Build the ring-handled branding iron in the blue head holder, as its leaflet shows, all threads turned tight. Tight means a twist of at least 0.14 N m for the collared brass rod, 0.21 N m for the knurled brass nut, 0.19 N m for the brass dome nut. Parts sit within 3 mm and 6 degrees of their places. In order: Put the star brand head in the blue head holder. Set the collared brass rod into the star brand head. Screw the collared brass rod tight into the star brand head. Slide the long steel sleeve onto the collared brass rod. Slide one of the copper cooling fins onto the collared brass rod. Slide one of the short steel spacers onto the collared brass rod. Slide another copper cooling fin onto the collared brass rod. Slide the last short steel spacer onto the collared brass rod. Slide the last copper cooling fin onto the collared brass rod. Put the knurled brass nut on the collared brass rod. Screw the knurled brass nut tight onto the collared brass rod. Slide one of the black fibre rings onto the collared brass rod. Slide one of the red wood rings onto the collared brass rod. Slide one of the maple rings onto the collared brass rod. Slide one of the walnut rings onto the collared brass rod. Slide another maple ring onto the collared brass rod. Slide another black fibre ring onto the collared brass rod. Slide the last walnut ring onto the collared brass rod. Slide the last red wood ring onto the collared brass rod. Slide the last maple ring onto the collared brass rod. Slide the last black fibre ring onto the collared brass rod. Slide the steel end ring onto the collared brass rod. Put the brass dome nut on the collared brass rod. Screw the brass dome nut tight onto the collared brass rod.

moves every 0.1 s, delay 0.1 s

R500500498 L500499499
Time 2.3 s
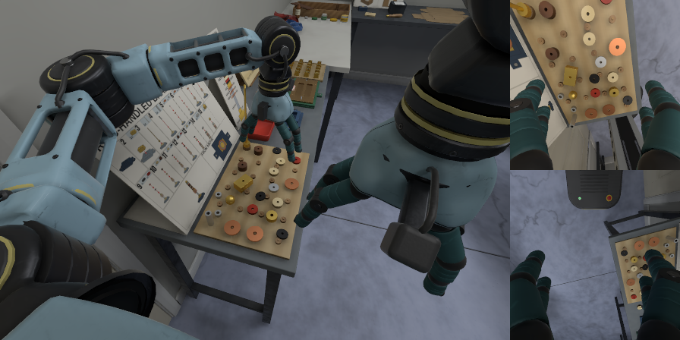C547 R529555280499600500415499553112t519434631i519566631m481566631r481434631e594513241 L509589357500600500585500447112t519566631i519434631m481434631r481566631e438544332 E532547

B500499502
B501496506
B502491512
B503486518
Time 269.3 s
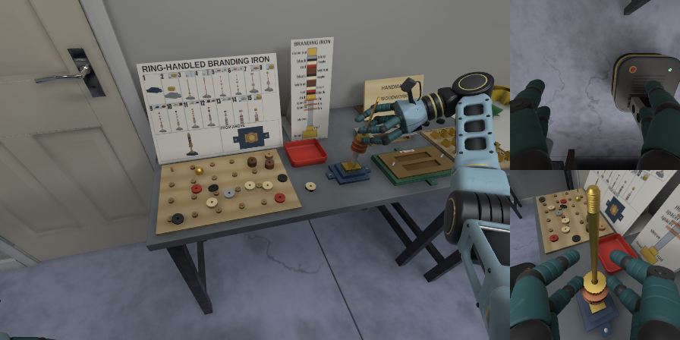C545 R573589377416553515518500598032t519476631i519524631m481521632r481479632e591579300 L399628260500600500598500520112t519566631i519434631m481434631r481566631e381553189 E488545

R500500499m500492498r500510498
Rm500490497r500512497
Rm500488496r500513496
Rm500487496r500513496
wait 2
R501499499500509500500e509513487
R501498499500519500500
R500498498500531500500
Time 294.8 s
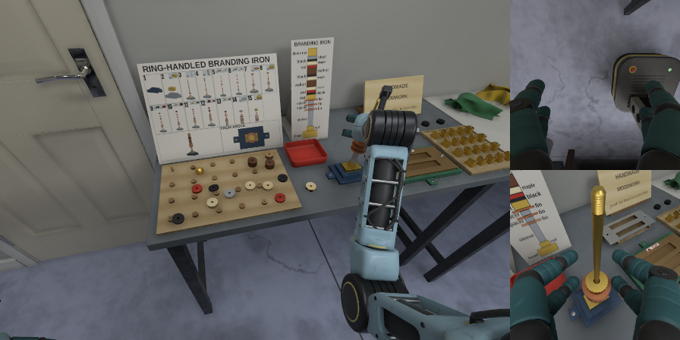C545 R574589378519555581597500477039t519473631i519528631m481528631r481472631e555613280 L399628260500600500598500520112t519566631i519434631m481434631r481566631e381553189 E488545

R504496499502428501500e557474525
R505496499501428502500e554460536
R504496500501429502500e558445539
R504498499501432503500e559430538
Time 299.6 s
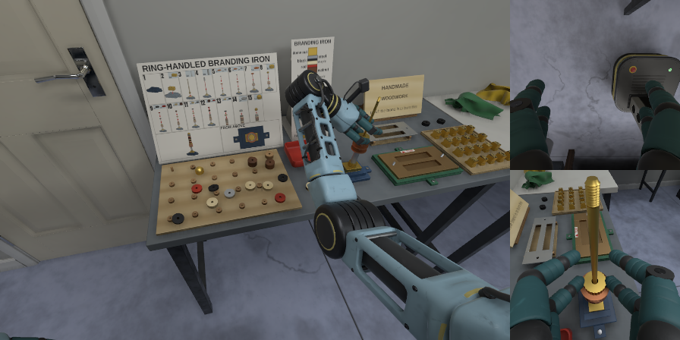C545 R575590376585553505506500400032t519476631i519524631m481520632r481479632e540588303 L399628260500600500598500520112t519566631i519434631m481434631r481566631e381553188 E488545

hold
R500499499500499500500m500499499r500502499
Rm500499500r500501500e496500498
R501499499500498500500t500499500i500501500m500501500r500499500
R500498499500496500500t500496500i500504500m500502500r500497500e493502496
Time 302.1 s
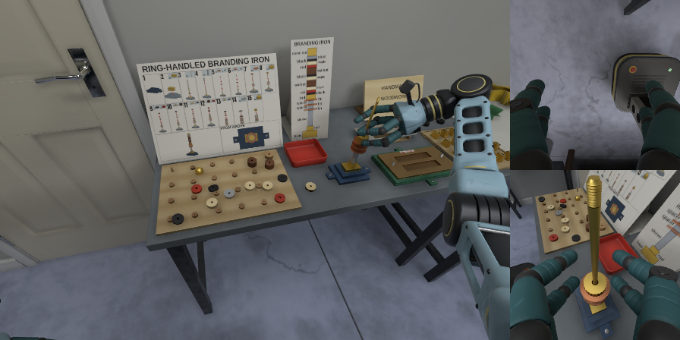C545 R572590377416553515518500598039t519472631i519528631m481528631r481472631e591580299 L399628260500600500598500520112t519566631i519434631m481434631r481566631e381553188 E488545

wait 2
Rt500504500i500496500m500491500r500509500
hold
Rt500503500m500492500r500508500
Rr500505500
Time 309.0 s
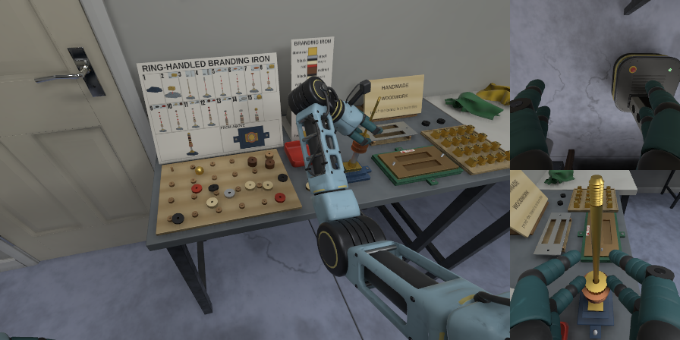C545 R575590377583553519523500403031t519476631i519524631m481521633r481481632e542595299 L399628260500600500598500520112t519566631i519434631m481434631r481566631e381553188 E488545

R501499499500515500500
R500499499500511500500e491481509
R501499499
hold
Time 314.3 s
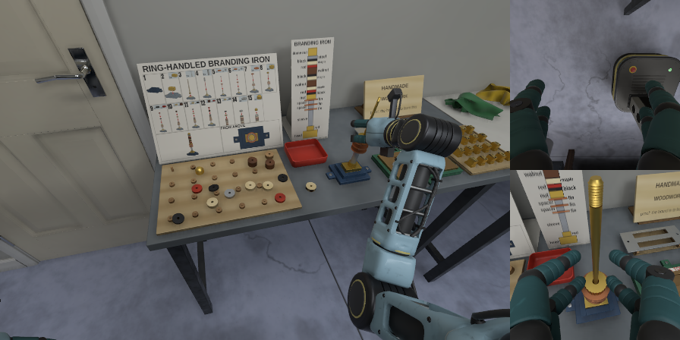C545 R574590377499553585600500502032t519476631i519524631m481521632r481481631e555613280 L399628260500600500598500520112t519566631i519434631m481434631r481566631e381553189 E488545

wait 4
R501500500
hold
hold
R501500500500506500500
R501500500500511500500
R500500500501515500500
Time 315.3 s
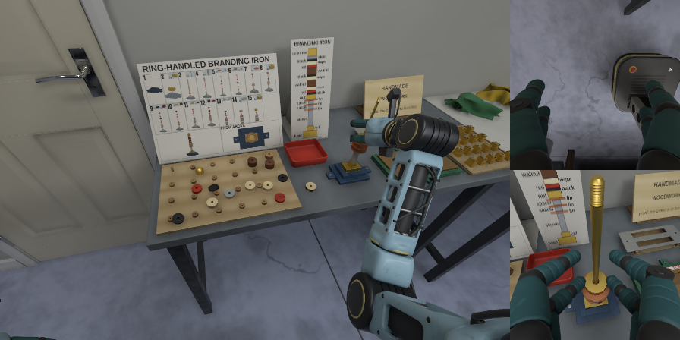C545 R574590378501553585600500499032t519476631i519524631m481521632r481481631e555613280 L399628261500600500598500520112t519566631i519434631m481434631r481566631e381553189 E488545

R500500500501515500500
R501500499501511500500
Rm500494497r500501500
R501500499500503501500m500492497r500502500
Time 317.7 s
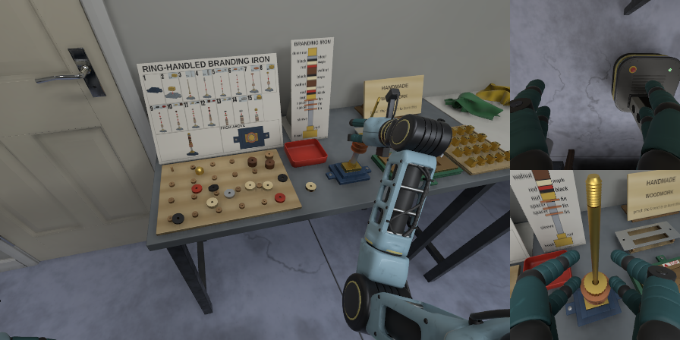C545 R574590378505553584600500494035t519475631i519526631m481525631r481474631e553613279 L399628260500600500598500520112t519566631i519434631m481434631r481566631e381553189 E488545

Rt500509497i500486496m500486496r500514496
Rt500515494i500477491m500477491r500523491
Ri500479492m500477492
Rt500493503i500508503m500500501r500499501
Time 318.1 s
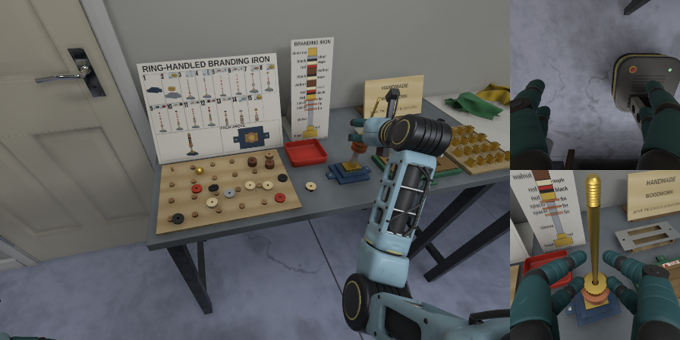C545 R574590378505553584600500494010t519486628i519512628m481521630r481480630e553613279 L399628260500600500598500520112t519566631i519434631m481434631r481566631e381553189 E488545

Rr500499501
hold
hold
Rm500498500
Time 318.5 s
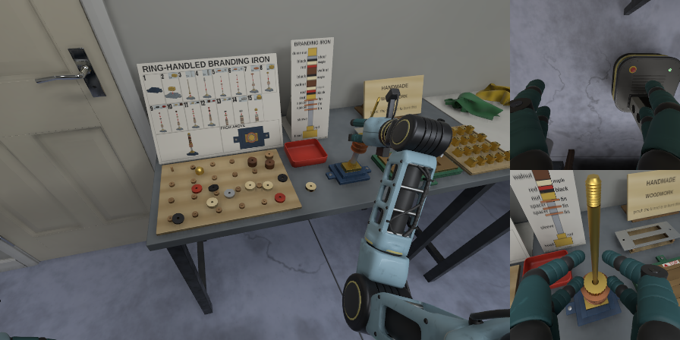C545 R574590378505553585600500494021t519480631i519517630m481522632r481478631e553613279 L399628260500600500598500520112t519566631i519434631m481434631r481566631e381553189 E488545

Rt500502500i500499500m500497499r500502500
Rt500505498i500493498m500492497r500508498
Rt500509497i500487496m500486495r500514496
Rt500499500i500501501m500497500r500503500
Rt500497501i500505502m500497500
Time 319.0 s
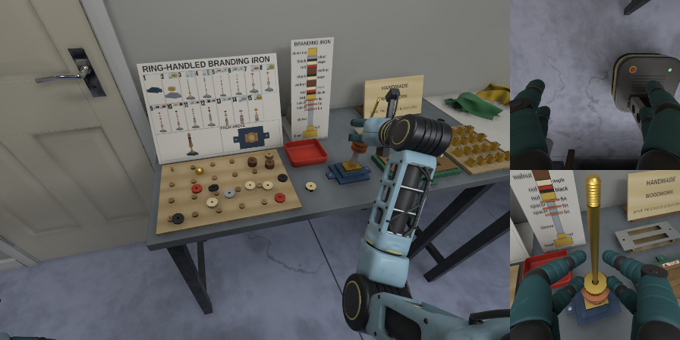C545 R574590378505553584600500494013t519484630i519514629m481521631r481479631e553613279 L399628260500600500598500520112t519566631i519434631m481434631r481566631e381553189 E488545

Ri500507502
Rm500495500
Rm500495499r500504499
Rm500494499r500505499
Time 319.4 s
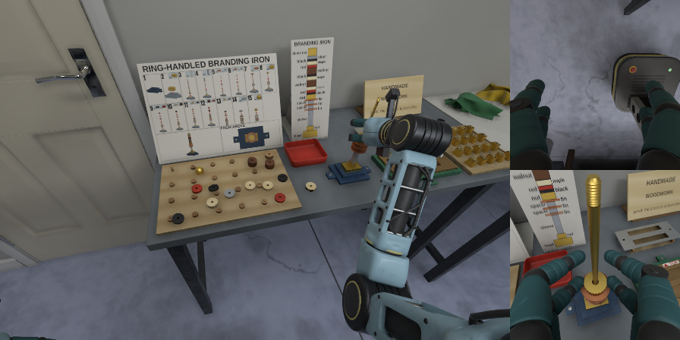C545 R574590378505553584600500494021t519482631i519519631m481521632r481479632e553613280 L399628261500600500598500520112t519566631i519434631m481434631r481566631e381553189 E488545

Rt500501500i500496499m500493498r500507498
Rt500506498i500488496m500486495r500514495
Rt500512496i500480492m500478491r500522491
Rt500513495i500480491m500474489r500525489
Rt500507497i500489495m500477491r500522491
Rt500492504i500514506m500496500r500503500
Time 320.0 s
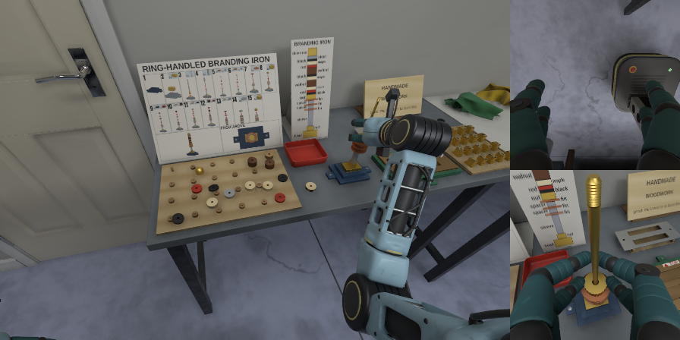C545 R574590378505553584600500494000t519491628i519503626m481520631r481480631e553613279 L399628260500600500598500520112t519566631i519434631m481434631r481566631e381553189 E488545

hold
Rt500493503m500494499r500504500
Rr500506499
Rm500492498r500507499
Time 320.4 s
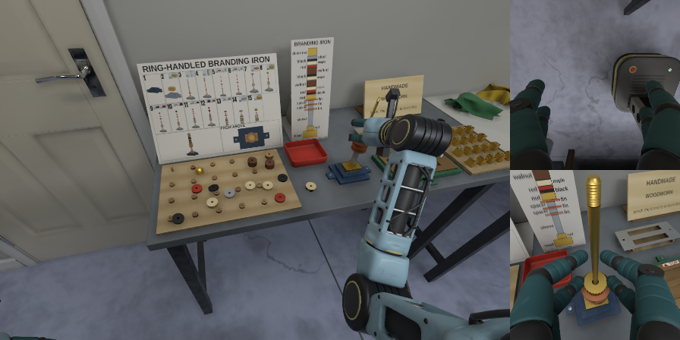C545 R574590378505553584600500494015t519484631i519515631m481521632r481479632e553613280 L399628261500600500598500520112t519566631i519434631m481434631r481566631e381553189 E488545

Ri500501500m500491498
Rm500491497r500508498
Rm500490497r500509498
Rm500489497
Rr500510497
Rm500488496r500511497
Rm500487496
Rr500512496
Rm500486496
Rm500485495r500513496
hold
Rm500484495r500514495
Rm500484494
Rm500483494r500515495
Rm500482494
Rm500482493r500516494
Rm500481493
Rr500517494
Rm500480493
Rm500480492r500518493
R501500499500501500500m500479492
R501500499500505500500r500519493
R500500499500510500500m500478491r500519492
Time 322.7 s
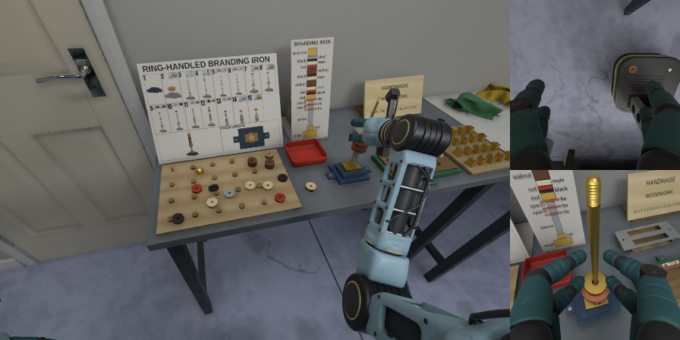C545 R574590378505553584600500494018t519483631i519517631m481520632r481480632e553613279 L399628260500600500598500520112t519566631i519434631m481434631r481566631e381553189 E488545

R500500499500514500500r500520492
R500499499500515500500m500477491
R501499499500511500500m500476490r500520492
Rr500521492
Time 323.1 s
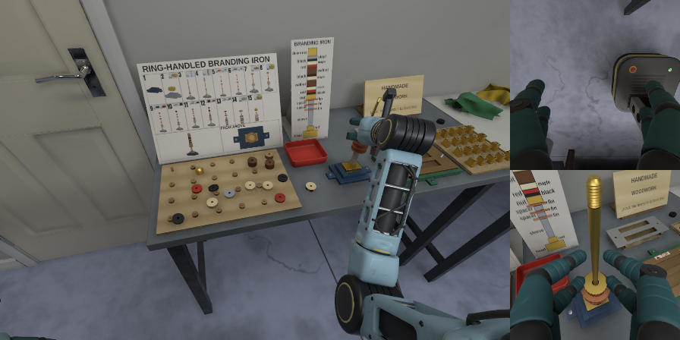C545 R574590378518553583598500479018t519483631i519517631m481521632r481481631e549613279 L399628260500600500598500520112t519566631i519434631m481434631r481566631e381553189 E488545

hold
Rm500475489r500521492
Rm500474489r500522492
hold
Rt500489500i500511500m500485491r500511494
Rm500486492r500509495
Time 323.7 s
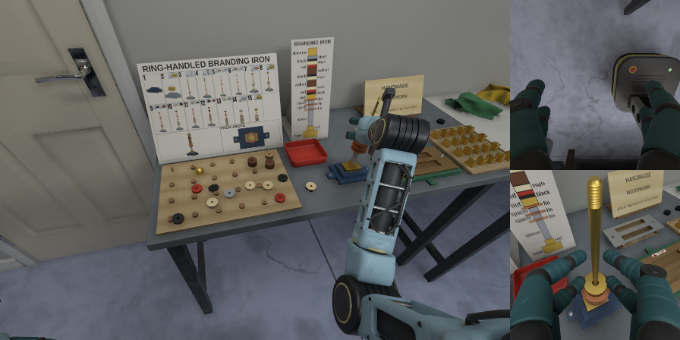C545 R575590378520553582597500476018t519483631i519517631m481520632r481481631e548613279 L399628260500600500598500520112t519566631i519434631m481434631r481566631e381553189 E488545

Rm500488492r500507495
Rm500489493r500506496
Rm500490495r500505498
Ri500501500m500492496r500503499
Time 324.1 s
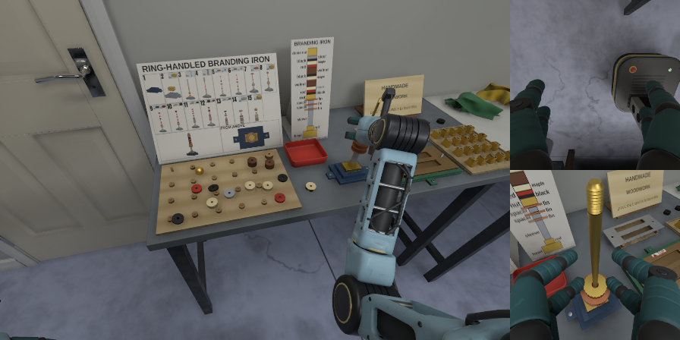C545 R575590378520553582597500476039t519472631i519527631m481520629r481480629e548613279 L399628260500600500598500520112t519566631i519434631m481434631r481566631e381553188 E488545

Rm500494497r500502500
Rm500495498r500501500
Rm500497499r500500501
Rm500498500r500499501
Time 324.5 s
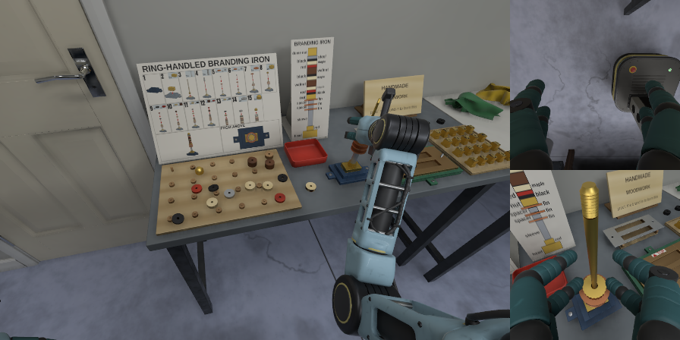C545 R575590378520553582597500476040t519472631i519528631m481520628r481478629e548613279 L399628260500600500598500520112t519566631i519434631m481434631r481566631e381553189 E488545

Rm500500501r500498501
R500500499m500501501r500498500
Rm500503501r500496501
Rm500504501r500496501
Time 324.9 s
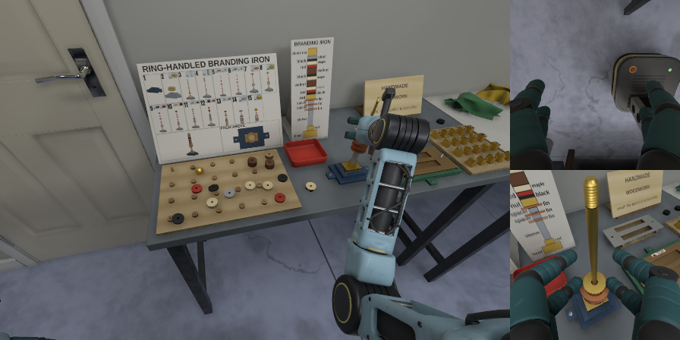C545 R575590378520553582597500476040t519472631i519528631m481521629r481476630e548613279 L399628260500600500598500520112t519566631i519434631m481434631r481566631e381553189 E488545

Rm500504502r500496501
Rm500505502
Rm500504501
hold
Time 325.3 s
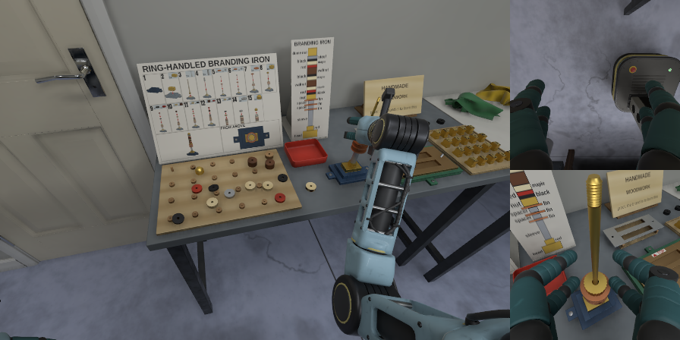C545 R574590378520553582597500476040t519472631i519528631m481526631r481472631e548613279 L399628260500600500598500520112t519566631i519434631m481434631r481566631e381553189 E488545

hold
R501500499500494500500t500501500i500499500m500500499r500501500
R501499499500489500500m500499500
R502499499500485500500
R502499499501486500500
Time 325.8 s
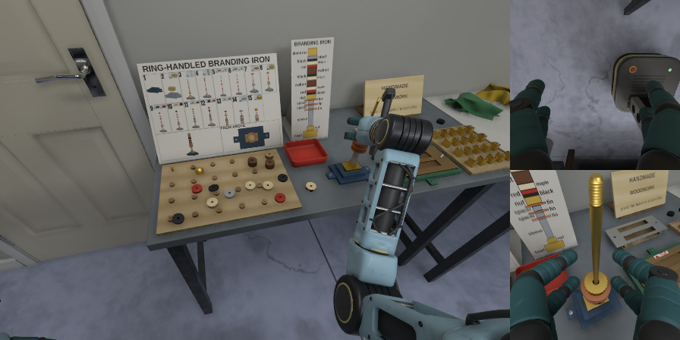C545 R574590378516553583598500481039t519472631i519528631m481528631r481472631e549613279 L399628260500600500598500520112t519566631i519434631m481434631r481566631e381553189 E488545

R502500499501490500500
hold
R501499499
hold
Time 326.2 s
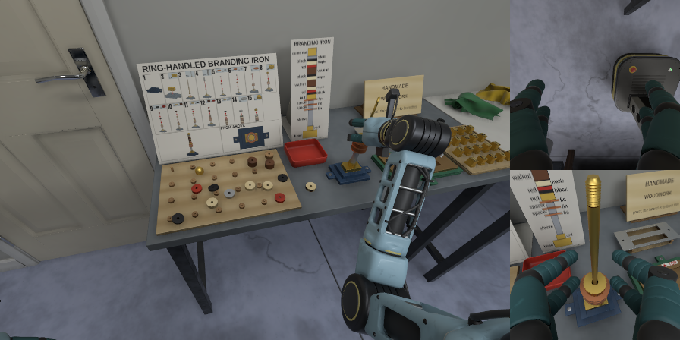C545 R574590378505553585600500494038t519473631i519527631m481527631r481472631e552613279 L399628260500600500598500520112t519566631i519434631m481434631r481566631e381553189 E488545

hold
hold
Rt500505500i500494500m500495500r500505500
hold
Rt500506500i500494500m500495500r500505500
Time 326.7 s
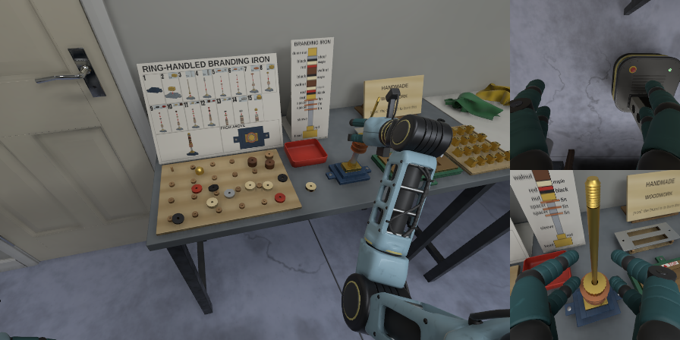C545 R574590378505553585600500494033t519475631i519525631m481525631r481474631e553613279 L399628260500600500598500520112t519566631i519434631m481434631r481566631e381553189 E488545

Rt500503499i500495499m500495499r500505499
Rt500509497i500486496m500486496r500514496
Rt500501500i500499500m500499500r500502500
Ri500503501
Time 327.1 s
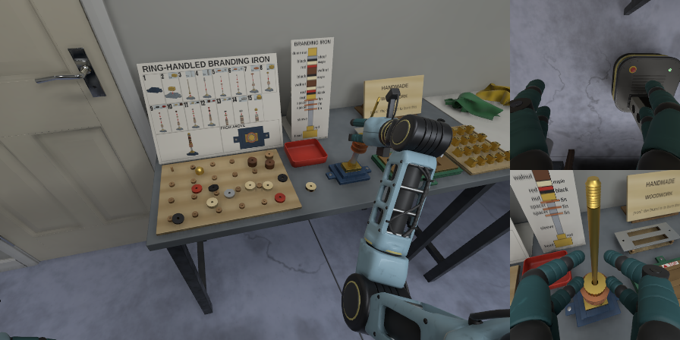C545 R574590378505553585600500494016t519483630i519515630m481521631r481479631e553613279 L399628260500600500598500520112t519566631i519434631m481434631r481566631e381553189 E488545

Rr500501500
Rm500499500r500502500
Rt500499500m500498500r500503500
hold
Rt500503500i500495499m500495499r500505499
R501500499t500507498i500490497m500490497r500511496
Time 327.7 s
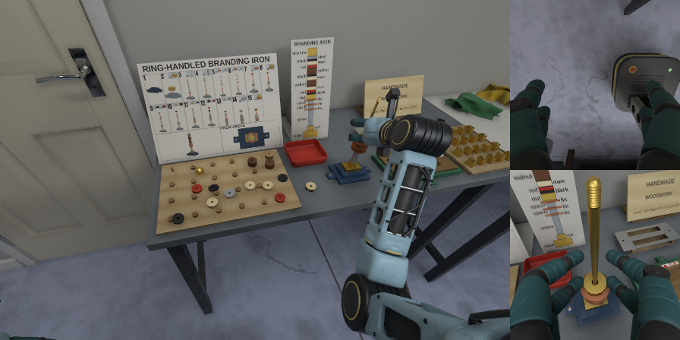C545 R574590378505553585600500494024t519480631i519520631m481522631r481478632e553613279 L399628260500600500598500520112t519566631i519434631m481434631r481566631e381553189 E488545

Rt500510496i500484494m500484494r500517494
Rt500498501i500502501m500497500r500503500
Rt500495502r500503500
Ri500509503m500497500
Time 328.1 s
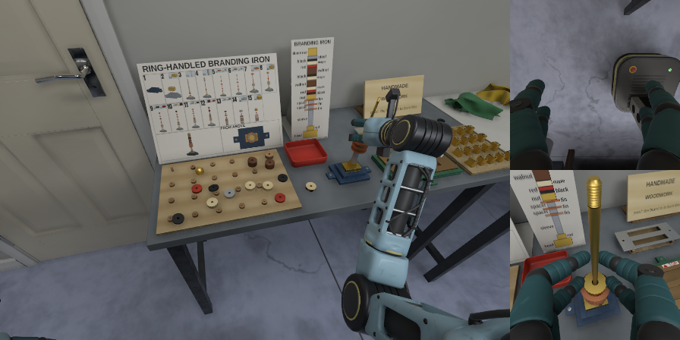C545 R574590378505553585600500494007t519487629i519510628m481521631r481479631e553613279 L399628260500600500598500520112t519566631i519434631m481434631r481566631e381553189 E488545

Rm500496499
Rm500495499r500505499
Rt500501500i500499500
Rt500505498i500493498m500491497r500510497
Rt500509497i500487496m500485495r500516495
